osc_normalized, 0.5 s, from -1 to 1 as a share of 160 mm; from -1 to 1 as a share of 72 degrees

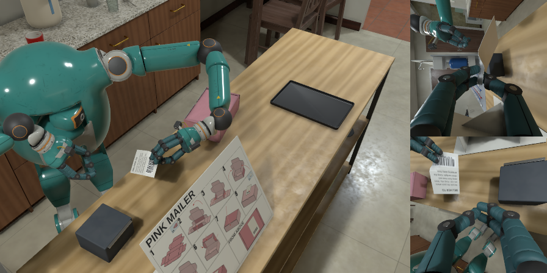R 401 31 170, 20 56 -80, 64 -70 -33, 0, tips 0 -4 145, 12 5 146, -12 4 146. L 442 221 168, 6 -96 -27, -2 27 -96, 0, tips 0 7 144, 12 -5 147, -12 -6 145. Base. Camera 1215 -17 995, -65 34 -68, 46 89 0

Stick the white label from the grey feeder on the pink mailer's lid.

[-0.010, 0.064, -0.005, 0.018, -0.010, 0.030, 1.00, 0.000, 0.000, 0.000, 0.000, 0.000, 0.000, 0.000, 0.000, 0.000, -0.021, 0.029, -0.001, 0.000, -0.001, -0.001, 1.00, 0.000, 0.000, 0.000, 0.000, 0.000, 0.000, 0.000, 0.000, 0.000, 0.000, 0.000, 0.000]
